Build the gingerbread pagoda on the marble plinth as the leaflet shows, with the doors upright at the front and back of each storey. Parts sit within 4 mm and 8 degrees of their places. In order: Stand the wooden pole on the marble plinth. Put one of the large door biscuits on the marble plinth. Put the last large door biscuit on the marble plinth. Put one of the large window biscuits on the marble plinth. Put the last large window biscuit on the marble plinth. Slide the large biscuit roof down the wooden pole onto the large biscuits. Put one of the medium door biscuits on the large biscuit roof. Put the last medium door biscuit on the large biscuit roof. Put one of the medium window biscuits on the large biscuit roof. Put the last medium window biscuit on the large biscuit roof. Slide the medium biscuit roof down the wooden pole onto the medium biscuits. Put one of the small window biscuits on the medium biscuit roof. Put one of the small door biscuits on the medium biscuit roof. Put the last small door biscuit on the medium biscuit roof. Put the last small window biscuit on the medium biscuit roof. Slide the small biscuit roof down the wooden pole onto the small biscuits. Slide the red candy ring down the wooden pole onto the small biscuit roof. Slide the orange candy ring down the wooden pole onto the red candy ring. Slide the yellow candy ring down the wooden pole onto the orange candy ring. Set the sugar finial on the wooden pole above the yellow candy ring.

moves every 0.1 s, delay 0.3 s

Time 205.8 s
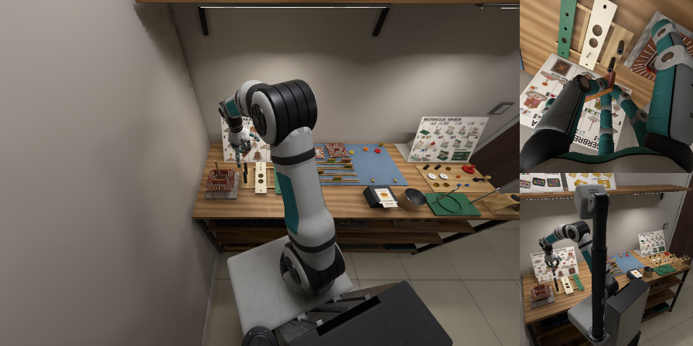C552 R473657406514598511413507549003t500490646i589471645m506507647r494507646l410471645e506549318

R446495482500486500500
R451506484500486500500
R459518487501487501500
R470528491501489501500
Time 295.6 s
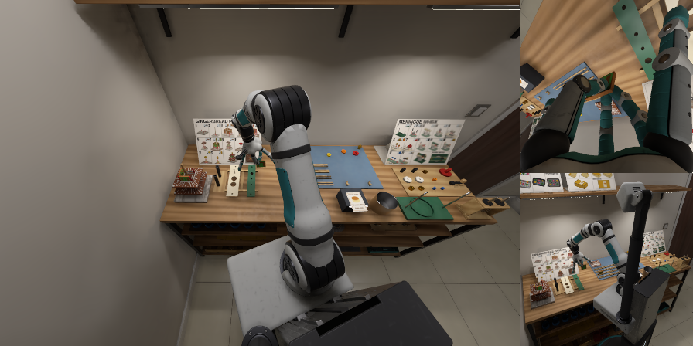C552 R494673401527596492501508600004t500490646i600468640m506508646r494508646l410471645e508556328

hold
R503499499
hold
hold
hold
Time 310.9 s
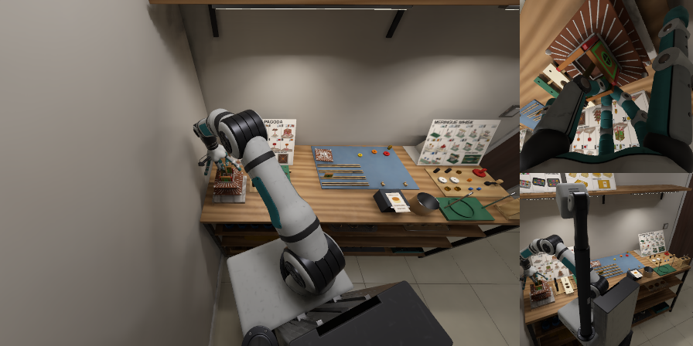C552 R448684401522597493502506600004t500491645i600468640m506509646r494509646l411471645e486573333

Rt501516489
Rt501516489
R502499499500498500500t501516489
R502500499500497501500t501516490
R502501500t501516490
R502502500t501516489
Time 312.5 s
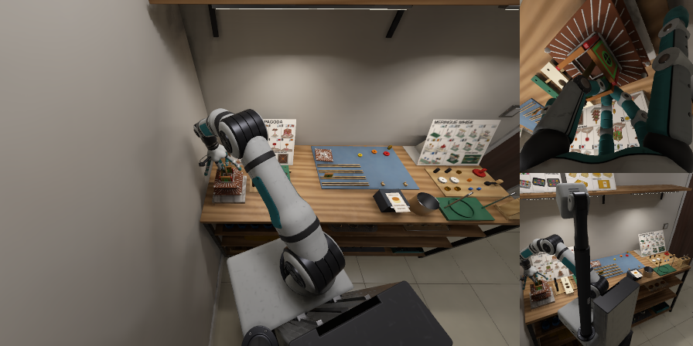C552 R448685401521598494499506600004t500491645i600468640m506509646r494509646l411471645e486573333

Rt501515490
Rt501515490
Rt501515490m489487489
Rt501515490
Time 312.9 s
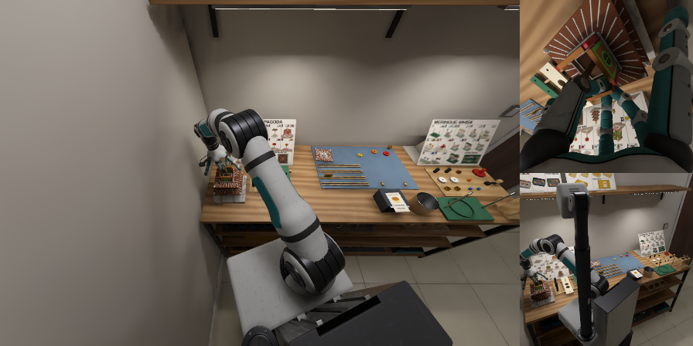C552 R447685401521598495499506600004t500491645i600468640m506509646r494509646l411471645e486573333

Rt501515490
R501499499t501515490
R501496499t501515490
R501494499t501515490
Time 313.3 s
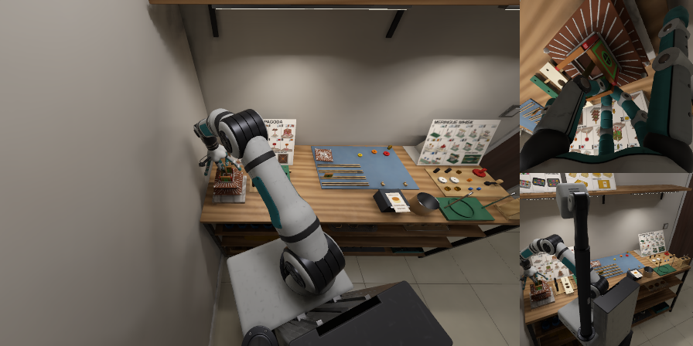C552 R447685401521598495499506600004t500491645i600468640m506509646r494508646l411471645e486573333

R502495499t501515490
Rt501515490
Rt501515490
Rt501515490
Rt501515490
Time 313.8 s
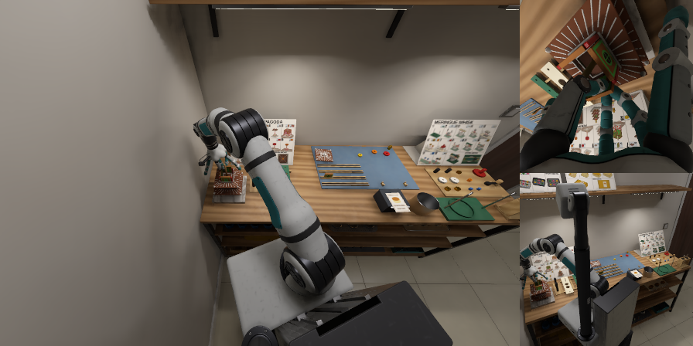C552 R448684401521598495499506600004t500491645i600468640m506509646r494509646l411471645e487572332

R501499499500500499500t501515490
R501500499t501515490
R501501499501500499500t501515490
R501501500t501515490
Rt501515490
Rt501515490
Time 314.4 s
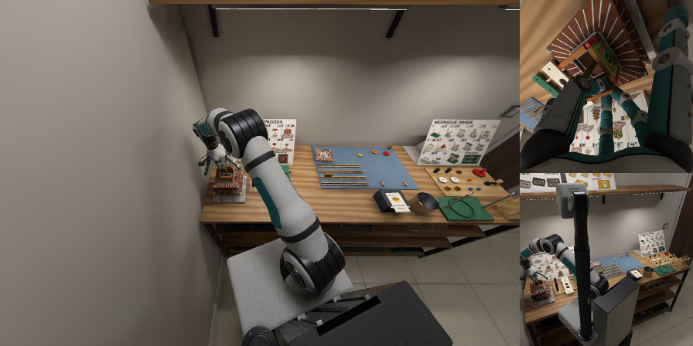C552 R448684401522597495499506600004t500491645i600468640m506509646r494508646l411471645e486572332

Rt501515490
Rt501515490
R502500499t501515490
R502502499t501515490
R502503499500500501500t501515490
R502504499t501515490
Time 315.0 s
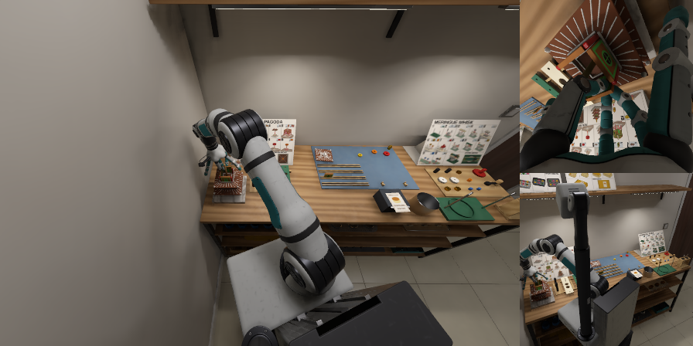C552 R448685401522597495499505600004t500491645i600468640m506509646r494508646l411471645e486572332

R502505499500500502500t501515490r513486488
R502505499t501515490m489488490
R501499499500500499500t501515490
Rt501515490
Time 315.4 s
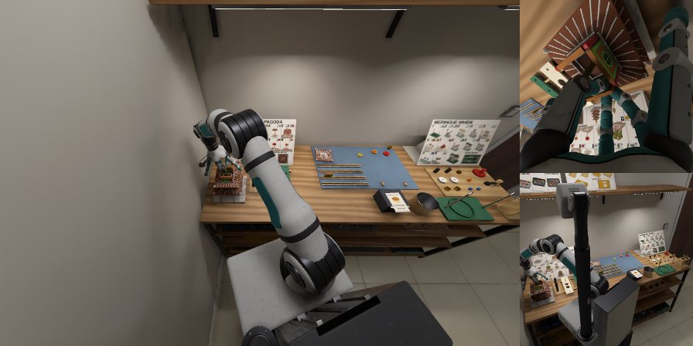C552 R447685401521598496499505600003t500491645i600468640m506508646r494508646l411471645e486572333

Rt501515490
Rt501515490
Rt501515490
Rt501515490
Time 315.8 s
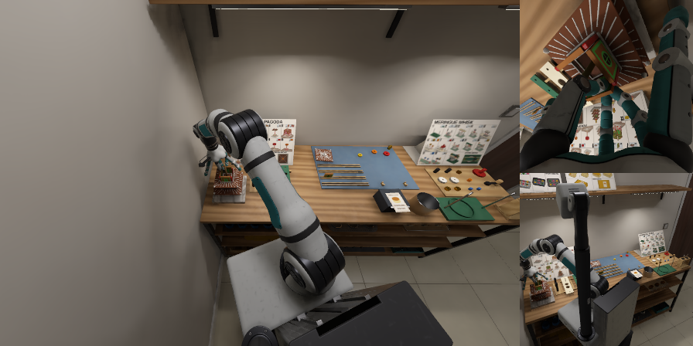C552 R447685401522597496499505600004t500491645i600468640m506509646r494508646l411471645e486572332

R502496499t501515490
R502488499t501515490
R501482499t501515490
R501480499t501515491
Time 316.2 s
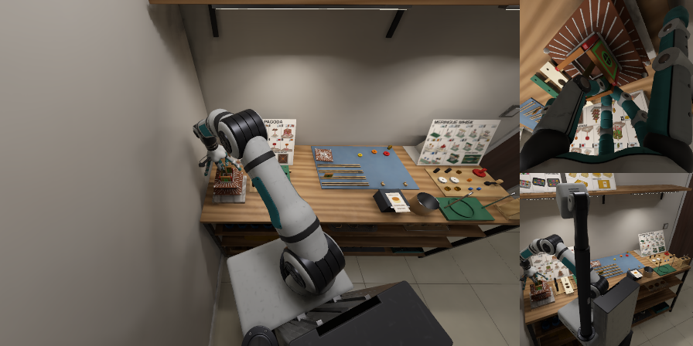C552 R448685401522597496499505600004t500491645i600468640m506509646r495508646l411471645e486572332

R501480499t501515491
R501480499t501515490
R502485499499500500500t501516490
R502492500t501516490
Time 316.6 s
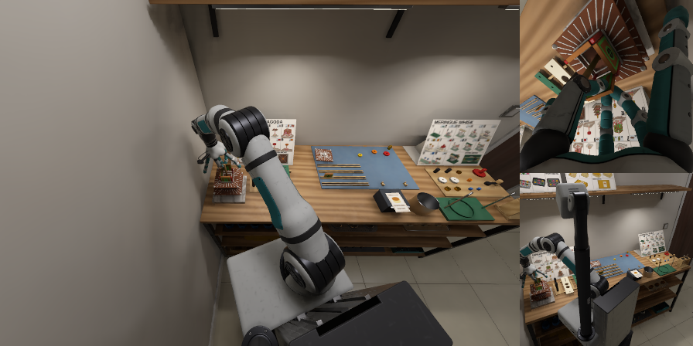C552 R448677401522598496499505600004t500491646i600468640m506509646r495508646l411471645e488569330

Rt501515490
Rt501515490
R501499499t501515490
R500499500500500498500t502515490
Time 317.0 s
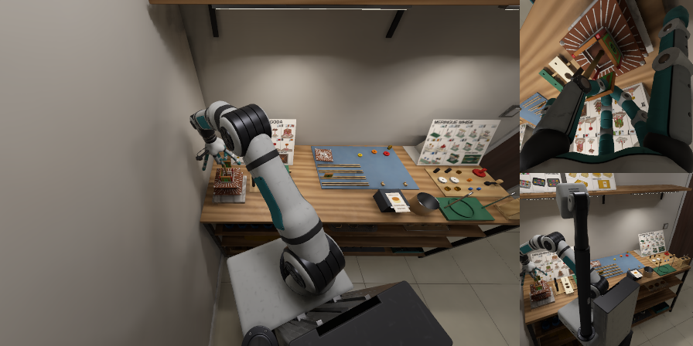C552 R448673401522597495499505600004t500491646i600468640m506509646r495508646l411471645e488567330

R499499502500500495500t502515490
R499500501500500494500t502515490
R500502499t502515490
R502504497t502515490
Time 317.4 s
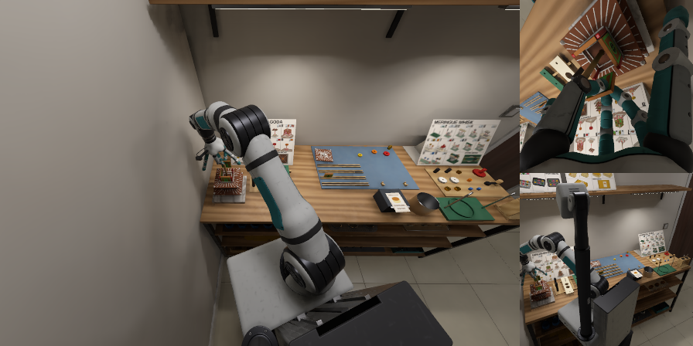C552 R447674401525597495499506600004t500491646i600468640m506509646r495508646l411471645e487569330

R502504498t502515490
R502503498t502515490
R501502499t502515490
Rt502515490
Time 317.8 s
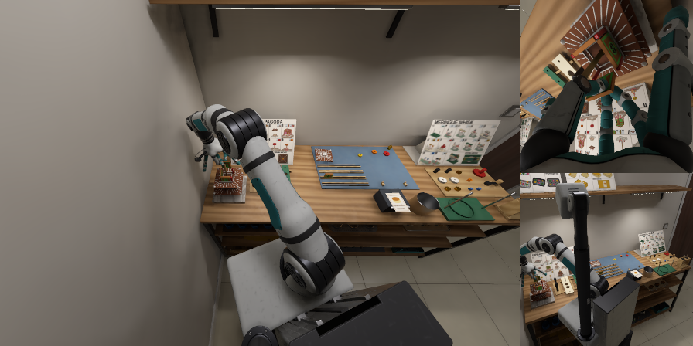C552 R447675401528596495499506600004t500491645i600468640m506509646r495508646l411471645e486571331

R501500499t502515490
R501500499t502515490
R501501499t502515490r513485487
R501503500t502515490
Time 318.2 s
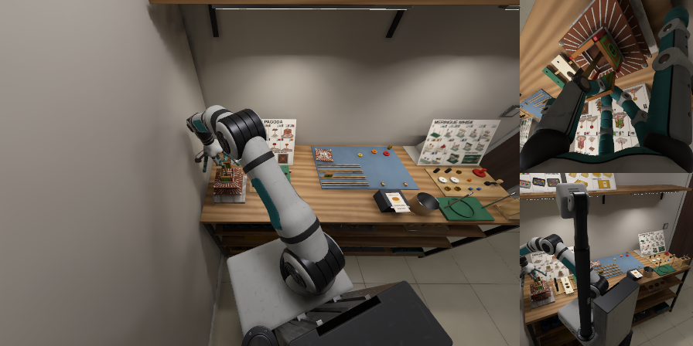C552 R447676401528596495499506600004t500491645i600468640m506509646r495508646l411471645e485571331

R502504500500500502500t502515490
R503504499500500503500t502515490
R503504499500500503500t502515490
R503504499500500503500t502515490
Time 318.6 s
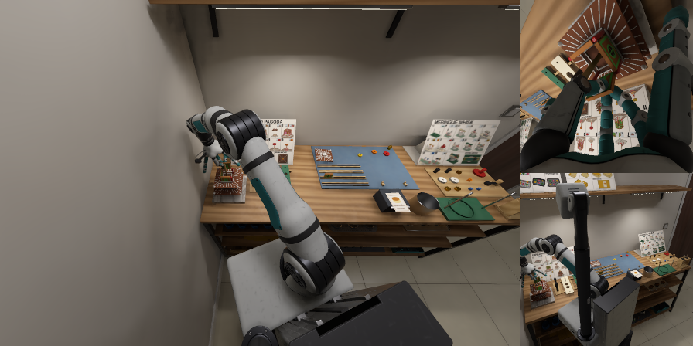C552 R447678401527596495499506600004t500491646i600468640m506509646r495508646l411471645e486572331

R502505500t502515490
R502505499500500501500t502515490
R501505499500500501500t502515490
R502505499t502515490
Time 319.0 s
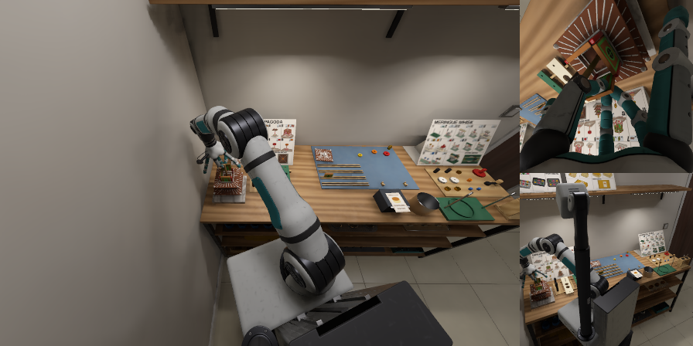C552 R447680401524597495499506600004t500491646i600468640m506509646r495508646l411471645e486571331

R502505499500500501500t502515490
R502505500t502515490
R501504500t502515490
R501503500t502515490
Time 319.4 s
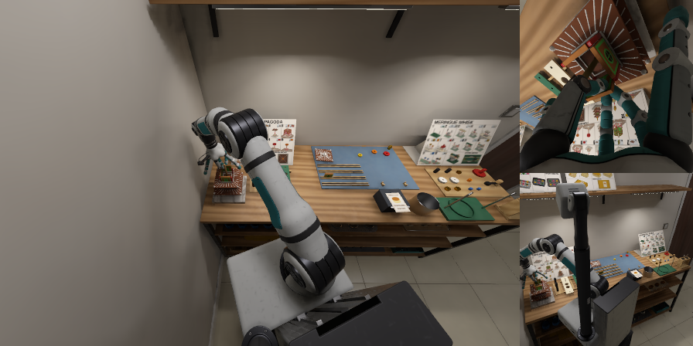C552 R447683400523597494499506600004t500491646i600468640m506509646r495508646l411471645e486572332

R501501499t502515490
Rt502515490
Rt502515490
Rt502515490
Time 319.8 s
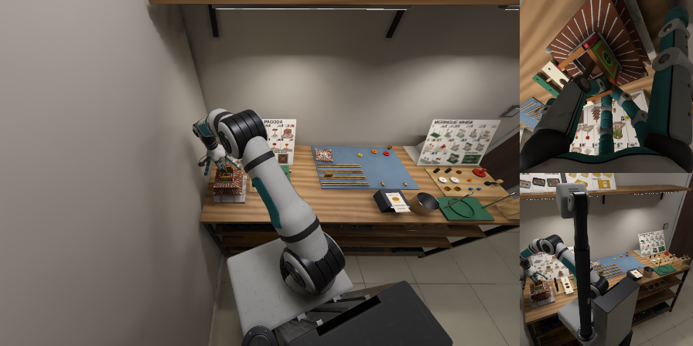C552 R447685401523597494499506600004t500491646i600468640m506509646r495508646l411471645e486573332

R501500500t502515490
R501502500t502515490
R502504500t502515490
R502504500500501501500t502515490
R502505499500501502500t502515490
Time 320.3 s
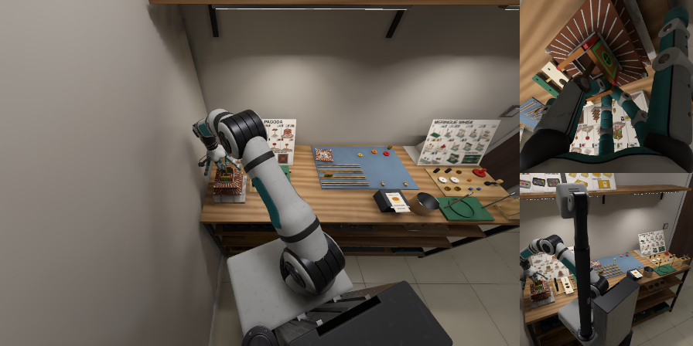C552 R447685401523597494499506600004t500491645i600468640m506509646r495508646l411471645e486573333

R501499499500500500500t502515490
Rt502515490
Rt502515490
Rt502515490
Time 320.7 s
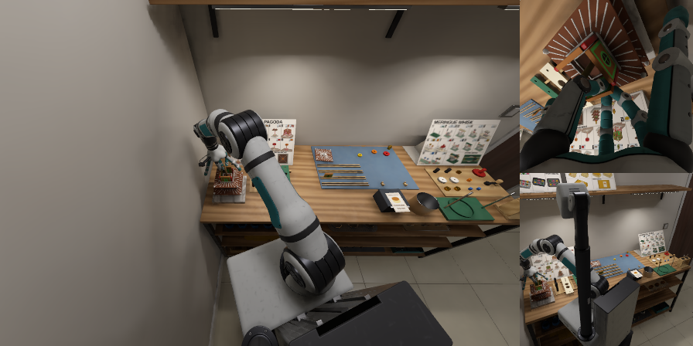C552 R447685401521598494500506600004t500491645i600468640m506509646r495508646l411471645e486573333

Rt502515490
Rt502515490
R502499499t502515490
R502497499t502515490
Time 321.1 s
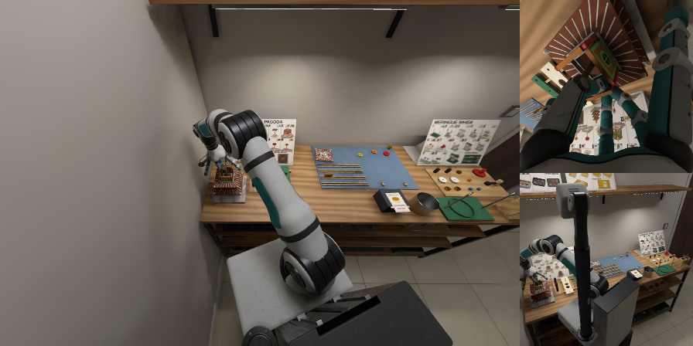C552 R447685401522597494499506600004t500491645i600468640m506509646r495508646l411471645e486573333

R502494499t502515490
R501494499t502515490
Rt502515490
Rt502515490
Rt502515490
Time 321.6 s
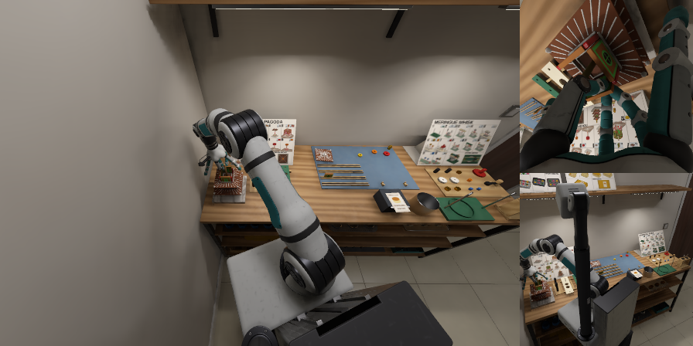C552 R447684401522597494499506600004t500491645i600468640m506509646r495508646l411471645e486573332

Rt502515490
R502499499t502515490
Rt502515490
R502500499t502515490
R502501499t502515490
R501501499t502515490
Rt502515490
Rt502515490
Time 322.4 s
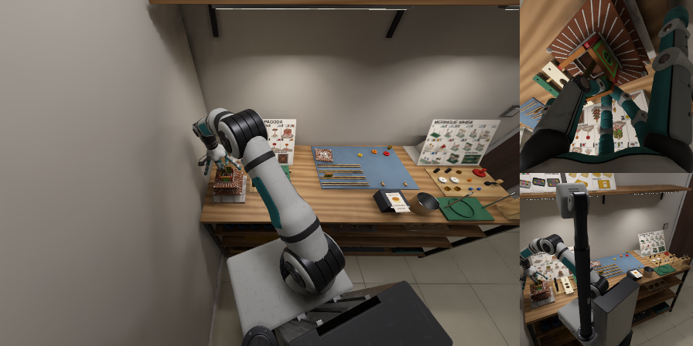C552 R447684401522597494499506600004t500491645i600468640m506509646r495508646l411471645e486572332

Rt502515490
R502499500t502515490
R502501500t502515490
R502504500t502515490
R502505499t502515490
R502504499500500501500t502515490
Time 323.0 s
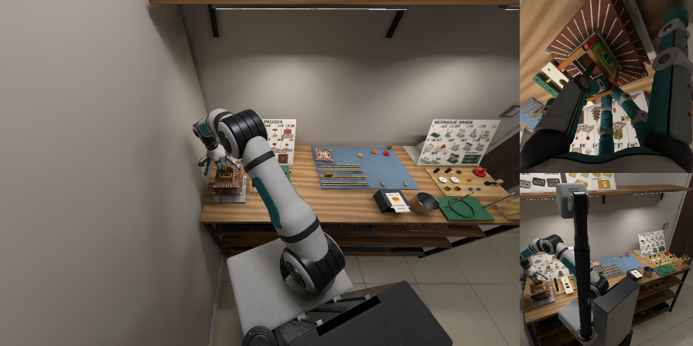C552 R447685401522597494499506600004t500491645i600468640m506509646r495508646l411471645e486573333

Rt502515490
Rt502515490
Rt502515490
Rt502515490
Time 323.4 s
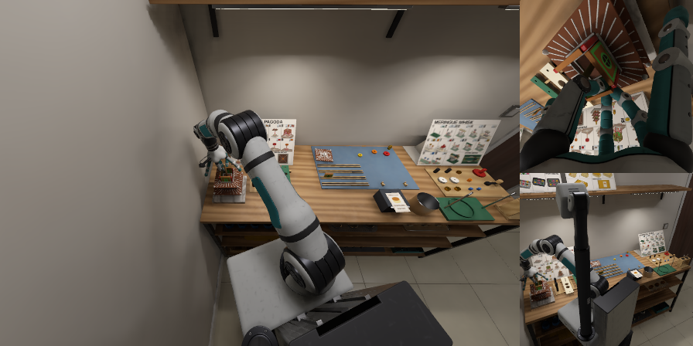C552 R448687401521598494499506600004t500491645i600468640m506508646r495508646l411471645e486573333

Rt502513492m491490492r511487490
Rt501506497m496496497r505494496
Rt500499500m500501500r500501500
hold
Rm500500499r500500499
Rt500500499m500500499r500500499
Rt500498500m501501500r499501500
Rt500496500m502502500r498502500
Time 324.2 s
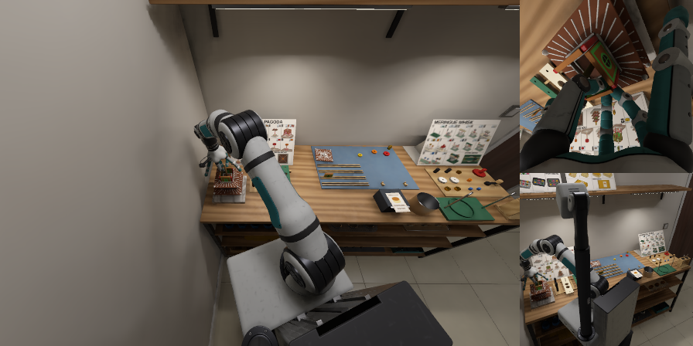C552 R448687401521598494499506600008t500489646i600468640m507510646r493510647l411471645e486573333

Rt500496500
Rt500498500i504499497m501502500r498502500l493498497
Rt500499500i506498495l485495491
Rt500499501i506498495l484495491
Ri508497494r499501500l486496490
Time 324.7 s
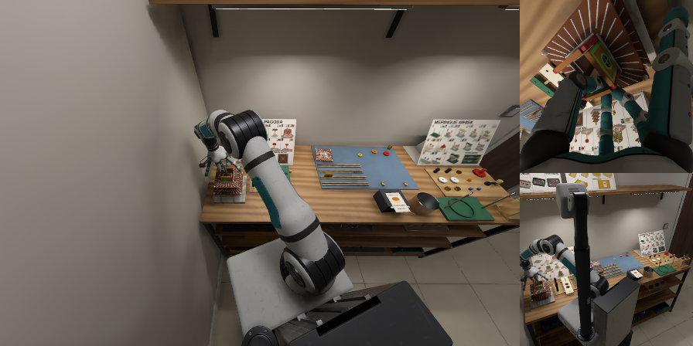C552 R448687401521598494499506600013t500485646i600468640m509512646r492512646l411471645e486573333

Ri508497493l490497492
Rl493498494
Rt500499500m501501500r499501500
R501489500t500498500i503499497m502502500r499502500
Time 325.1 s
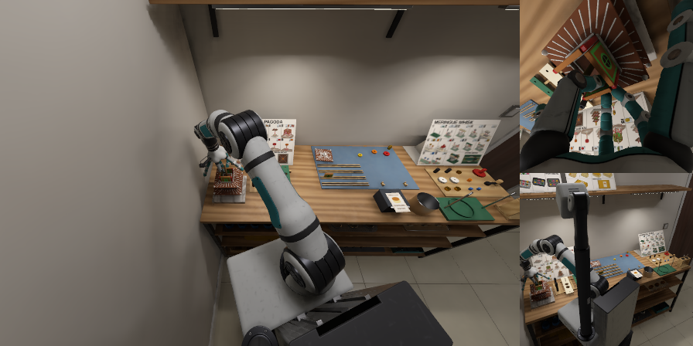C552 R448687401521598494499506600016t500484646i607465635m509513646r491513646l395466636e486573333

R501476501
R503464508l499500499
R509461516t500499500
R527468520500499501500
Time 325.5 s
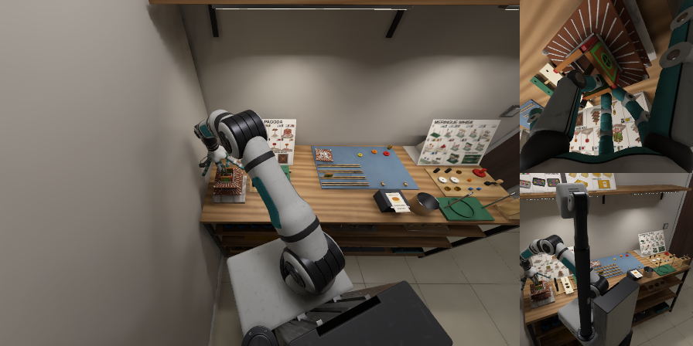C552 R448684401521598494499506600019t500483647i611464631m510514646r490514646l388464630e487571332

R548478520
R563489515500500501500
R568496511500501501500
R568502508499502501500
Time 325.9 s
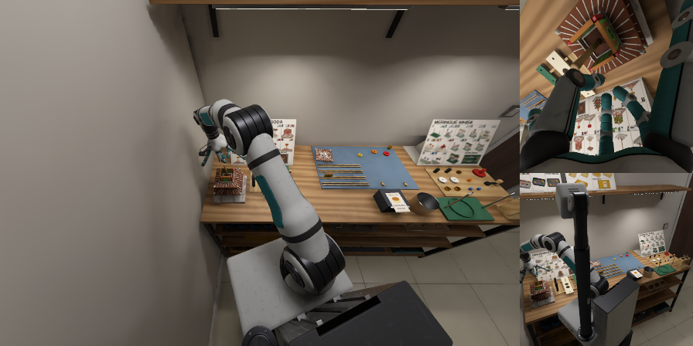C552 R455670408520598495498506600021t500482647i611464631m511515646r489515646l387464629e494566332

R567505507500503500500
R567509505500503500500
R568512503500502500500
R568514502500502500500
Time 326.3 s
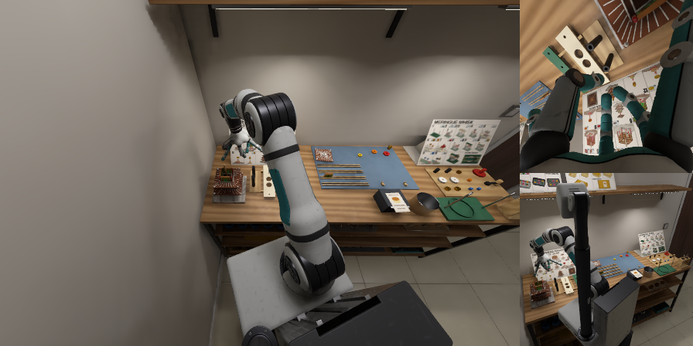C552 R479669412519598494500506600021t500481647i611464631m511515646r489515646l387464629e504561332

R567515502500502500500
R565517501500502500500
R564519500500502500500
R562519499
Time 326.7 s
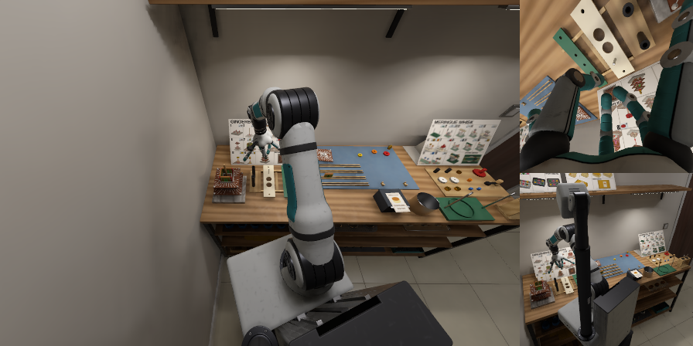C552 R511675414518598493504507600021t500481647i611464631m511515646r489515646l387464629e518559334

R559518499500501499500
R556517499
R554517499
R552517499
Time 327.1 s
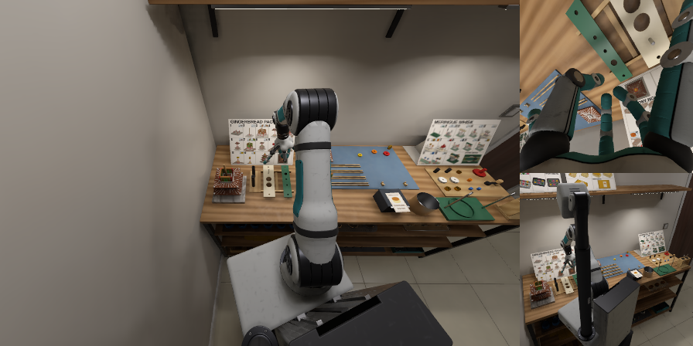C552 R534682415517598492506507600021t500481647i611464631m511515646r489515646l387464629e527561337

R550517499
R548516499500499499500
R546515499500498499500
R544515498
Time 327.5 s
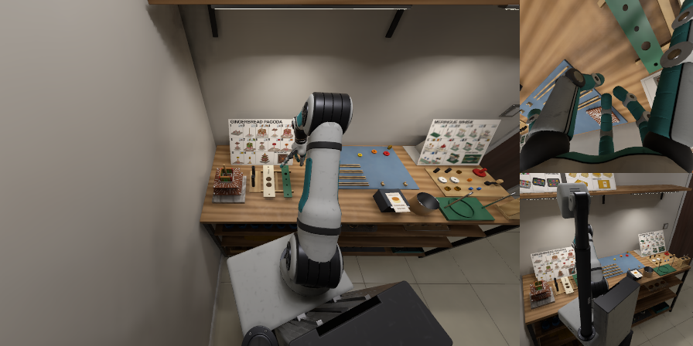C552 R557690415517598492507507600021t500481647i611464631m511515646r489515646l387464629e537565340

R543514498500498500500
R541514498500498499500
R539514498500498499500
R537513499500498499500
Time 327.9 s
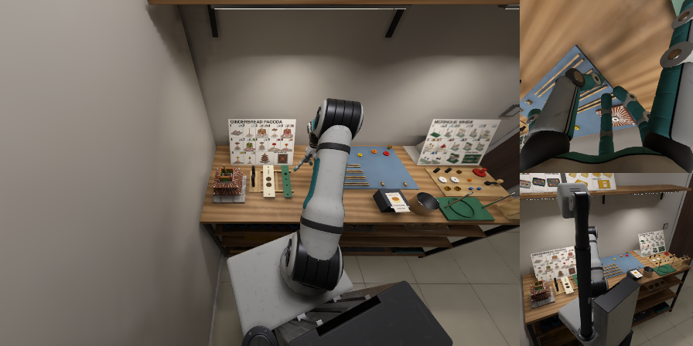C552 R580698414518598492504508600021t500481647i611464631m511515646r489515646l387464629e549573344

R534511499500498499500
R521507499
R507502498
R500499499
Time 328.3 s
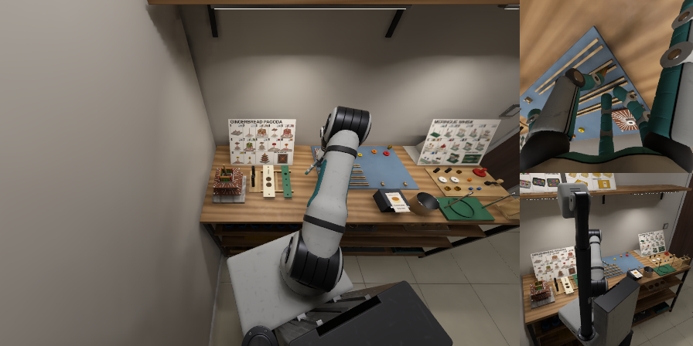C552 R594704414518598491502508600021t500481647i611464631m511515646r489515646l387464629e555578345

hold
hold
R499508498
R498519498
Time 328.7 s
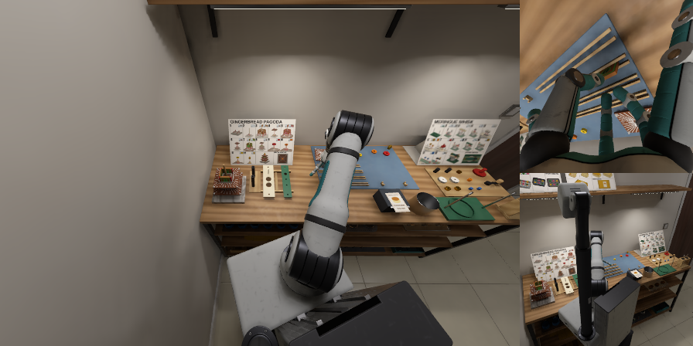C552 R600706414519598492501508600021t500481647i611464631m511515646r489515646l387464629e558581346

R498524498
R499521499
R499513499
hold
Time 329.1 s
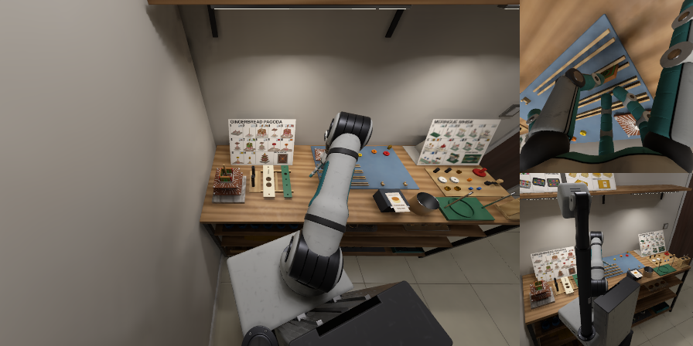C552 R600711414519598491501509600021t500481647i611464631m511515646r489515646l387464629e559585347

hold
hold
hold
hold
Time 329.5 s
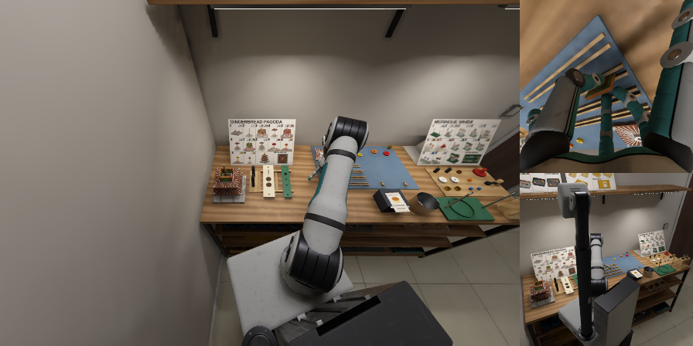C552 R599716414519598492501508600021t500481647i611464631m511515646r489515646l387464629e559587348

hold
R499498499
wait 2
R499499498
hold
Rt500503500i502500498m498498500r501498500
Rt500505500m497496500r503496500
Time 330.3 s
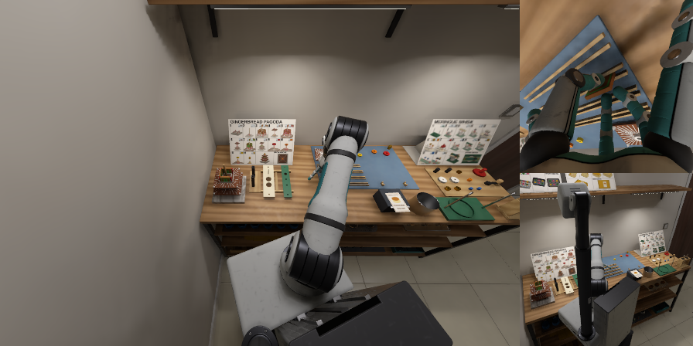C552 R599716414519598492501508600021t500481647i611464631m511515646r489515646l387464629e559587348

Rt500505500
Rt500505500i502499498m497496500r503496500
Rt500505500m497496500r503496500
Rt500505500m497496500r503496500
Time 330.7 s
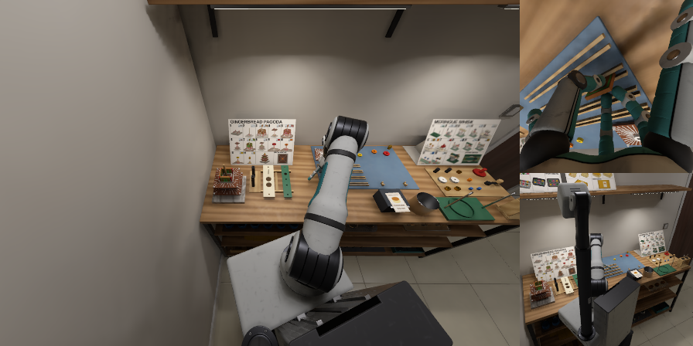C552 R599716414519598492501508600015t500485647i611464631m509513647r491513647l387464629e559587348

Rm496495500r503495500
Rt500503498m498497498r502497498
Rt500511493i499500501m494492494r506492494l504501503
Rt500518488i496501503m491488489r510488489l506502505
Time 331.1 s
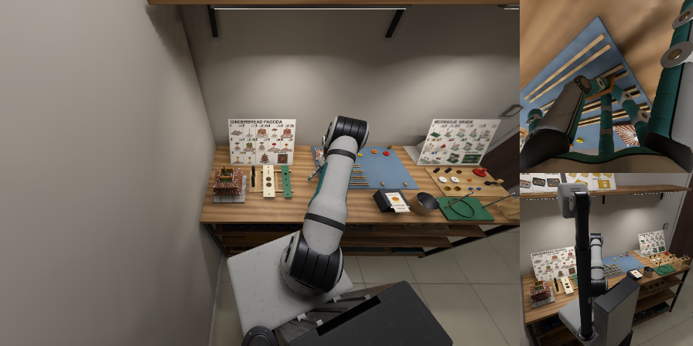C552 R599716414519598492501508600007t500489648i612464630m507509648r493509648l387464629e559587348

Rt500520486i493502506m489486488r511486488l506502505
Ri494502505l506502505
Ri494502505l506502505
Rt500518488i494502505l506502504
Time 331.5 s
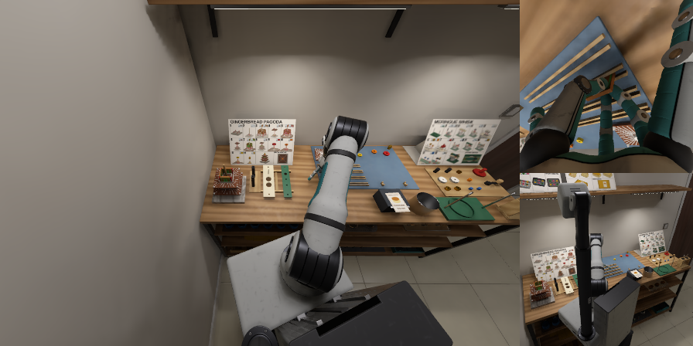C552 R599716414519598492501508600004t500491646i608465634m506508646r494508646l392465633e559587348

Ri495502504l506502504
R499495499i497501502l507502504
R499487499l507502504
R498478499500502500500l507502504
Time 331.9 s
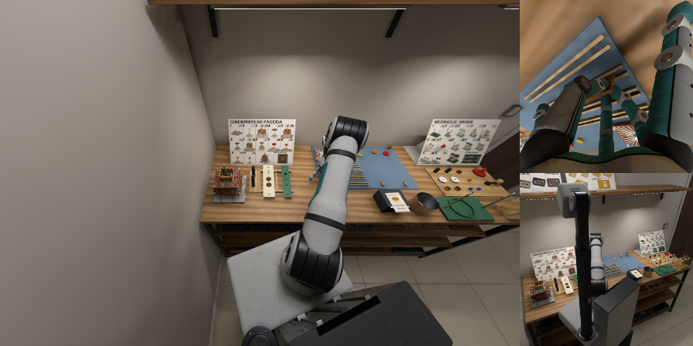C552 R599716414519598492501508600004t500491646i601467639m506508646r494508646l399468639e559587348

R494468498501507501500
R484462496502512502500l505501503
R467459494504516502500
R453461492504519503500
